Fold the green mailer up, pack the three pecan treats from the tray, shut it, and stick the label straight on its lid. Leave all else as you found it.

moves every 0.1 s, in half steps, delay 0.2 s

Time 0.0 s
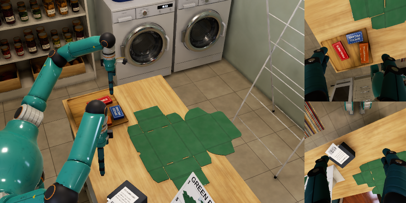C541 R453742447500600500492500600126t500425646i512574647m488574647e435704377 L450743564501600500508500400126t500575645i512426647m488426647e385719579

hold
R500496500e505504501 L500496500
R498484501e516510504 L498484501e497486499
R497472499e520508507 L497472499e497472499
R499460498499500498500e517496509 L499460498e496462498
R499450498e511486512 L499448498501500497500e498456497
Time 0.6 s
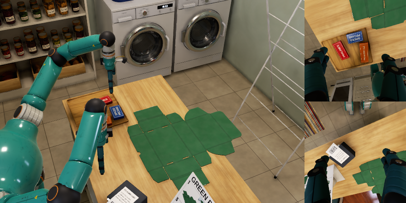C541 R453739447500600500491500600126t500425646i512574647m488574647e437705378 L450740565501600500508500400126t500575645i512426647m488426647e385717579

R498444501e508478514 L498442501e500454496
R498446501500500500500e503472510 L498446501e500452496
R500454500e499468505 L498454501e498454497
R499458498499500498500e498468504 L498458501e496458498
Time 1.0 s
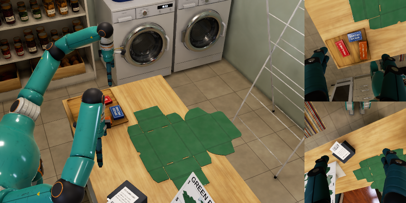C541 R452727447501600500491500600126t500425646i512574647m488574647e439702380 L449728564502600500508500400126t500575645i512426647m488426647e385708578

R497454499e494466506 L500454500499500498500e496456498
R498454501e491462505 L499452498e495456496
R498458501502500499500e490464503 L497458499e495458496
R497456499e485460502 L498458501502500499500e495456496
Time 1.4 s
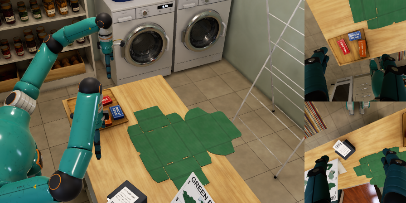C541 R452716447502600500491501600126t500425646i512574647m488574647e438693382 L449717564503600500508500400126t500575645i512426647m488426647e384695577

R499456498e481454504 L498456501e496454493
R500460500e480458505 L500460500e495456491
R501468502e481464507 L502468499e499464491
R504474500498500501500e479470507 L504474500498500501500e501470490
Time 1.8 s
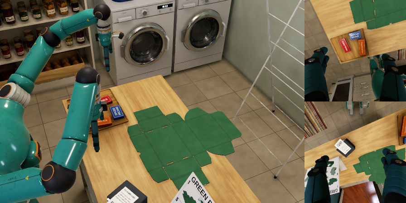C541 R452707447503600500491500600126t500425646i512574647m488574647e435685382 L449708564503600501508500400126t500575645i512426647m488426647e383688576

R506484499499500503500e476476507 L505484501499500503500e500472488
R507500500e482488506 L507502500500500504500e500480488
R507508500501500502500e492498502 L507510500e502492496
hold
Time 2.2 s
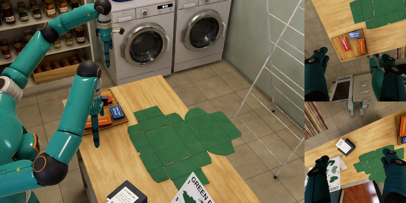C541 R452702447501600500491500600126t500425646i512574647m488574647e431679384 L449703564502600500508500400126t500575645i512426647m488426647e383681574

hold
hold
hold
hold
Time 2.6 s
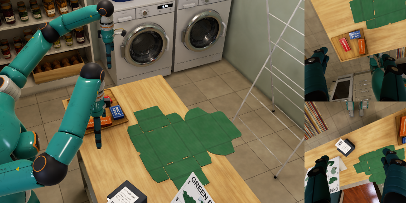C541 R454704447500600500491500600126t500425646i512574647m488574647e430679384 L451705564500600500508500400126t500575645i512426647m488426647e384680573

hold
L500498500
hold
hold
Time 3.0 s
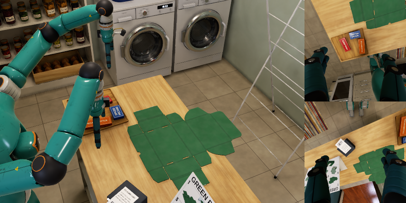C541 R453704447500600500491500600126t500425646i512574647m488574647e430679384 L450705564500600500508500400126t500575645i512426647m488426647e384680573

hold
hold
L501500497497500499500
L502502492495498499500
L501504486494496497500
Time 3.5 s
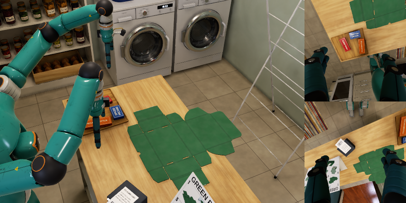C541 R453704447500600500491500600126t500425646i512574647m488574647e430679384 L450705564500600500508500400126t500575645i512426647m488426647e384680573

L502506480491496496500
L504506475486494496500
L504508467482492497500e490502506
L504508463477492497500e488502507
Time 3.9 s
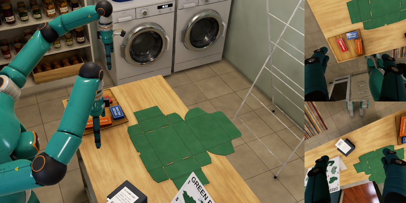C541 R453704447500600500491500600126t500425646i512574647m488574647e430679384 L451706561503600494510494401126t500575645i512426647m488426647e383681574

L505508456475490496500e486502508
L503506450470486496500e484500509
L499502443467484498500
L499498438463482503500
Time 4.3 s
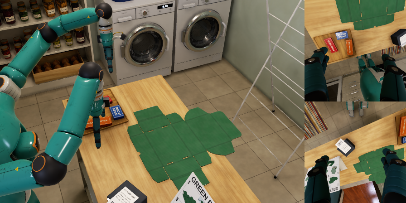C541 R453704447500600500491500600126t500425646i512574647m488574647e430679384 L452708553506598480516479404126t500575645i512426647m488426647e381681575

L497494435459480505500
L496490433454476508500e479504512
L495482431451472512500e476500511
L492474431448470518500e479508512
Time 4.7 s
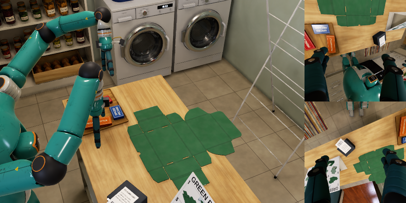C541 R453703447500600500491500600126t500425646i512574647m488574647e430679384 L452707539509589455529454416126t500575645i512426647m488426647e378683577

L492468433444468523500e476508514
L495458438441466529500
L499452445439464538500
L502446455437462543500
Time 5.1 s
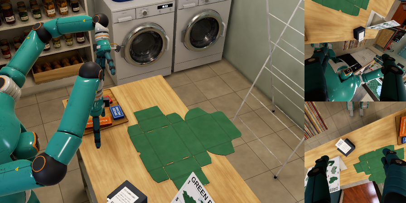C541 R453703447501600500491500600126t500425646i512574647m488574647e430679384 L451702523513567427552433448126t500575645i512426647m488426647e373684580

L506444466433462548500
L511444480431462553500e470508512
L520446495429462561500e469504511
L530450508429462566500e467504507
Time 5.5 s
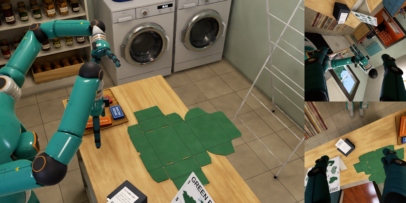C541 R453703447500600500491500600126t500425646i512574647m488574647e430679384 L452690512521531407581441499126t500575645i512426647m488426647e368686583

L539458519427460570500e469504506
L546466531428460567500
L549472541428458564500
L549484546437458559500
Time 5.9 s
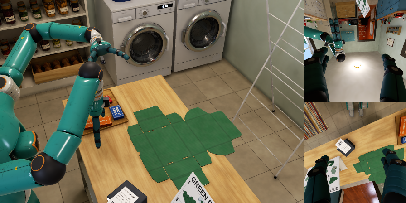C541 R453704447500600500491500600126t500425646i512574647m488574647e430679384 L460677514547493412588507546126t500575645i512426647m488426647e360688585

L546496543451458551500
L540500537466460541500
L531504530479462535500
L520504523491464528500
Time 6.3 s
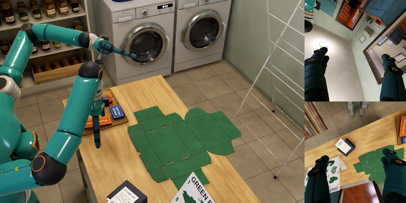C541 R453703447501600500491500600126t500425646i512574647m488574647e430679384 L470674523573484434562557554126t500575645i512426647m488426647e356688585

L510504517501466525500
L503508512508470526500
L497512506512474525500
L491518505515478526500
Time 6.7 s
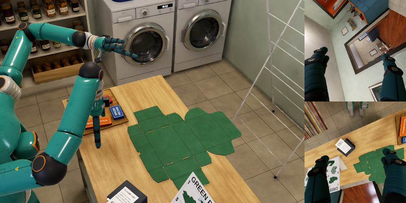C541 R453703447500600500491500600126t500425646i512574647m488574647e430679384 L475675529591497458530574560126t500575645i512426647m488426647e355686585

L486524499516482528500
L480532493518484531500
L475540484520488535500
L471546478520494539500
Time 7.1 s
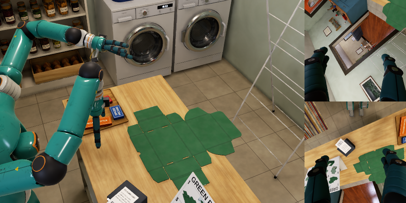C541 R453703447500600500491500600126t500425646i512574647m488574647e430679384 L473680530595519475505570571126t500575645i512426647m488426647e356683584

L465554472522500543500
L459558466523506544500
L452558461522510547500
L447558456523514549500
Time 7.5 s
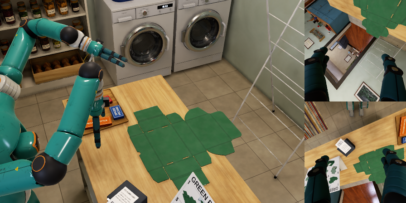C541 R453703447500600500491500600126t500425646i512574647m488574647e430679384 L467691526586549485482556581126t500575645i512426647m488426647e361680582

L444554458522516547500e536472475
L440548460521518545500e535472473
L441538465520518544500e534472471
L444530470518518540500e533478474
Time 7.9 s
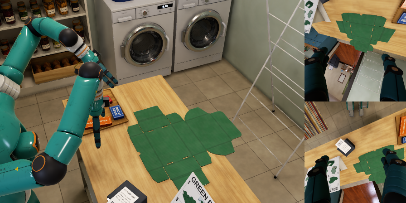C541 R453703447501600500491500600126t500425646i512574647m488574647e430679384 L455704517562578489475533591126t500575645i512426647m488426647e369675577

L448522474517518534500e529480474
L451518480515518530500e524480474
L457514485511514528500e518482478
L464506489508512523500
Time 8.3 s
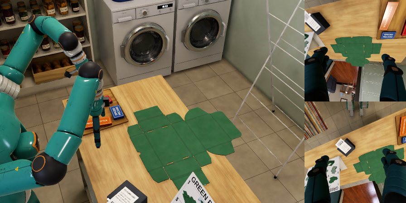C541 R453703447501600500491500600126t500425646i512574647m488574647e430679384 L442711510536593494481513597126t500575645i512426647m488426647e376670572

L472506491508510518500
L477504492508508514500
L485502495505506509500
hold
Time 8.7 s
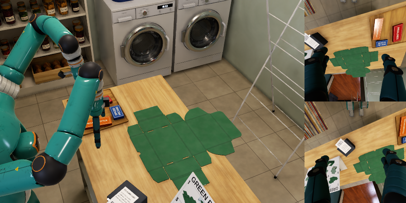C541 R453703447500600500491500600126t500425646i512574647m488574647e430679384 L433714508518598499489503599126t500575645i512426647m488426647e379667568

hold
L500500500
hold
R500500500
hold
B499502499
B497504497
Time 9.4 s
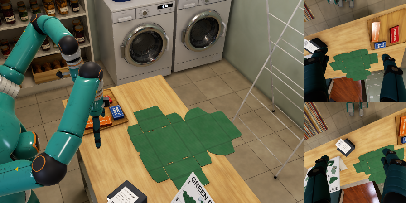C541 R453703447501600500491500600126t500425646i512574647m488574647e430679384 L431714507514599501492500600126t500575645i512426647m488426647e380666567

B494506494
B492509492
B491511491
B490513489
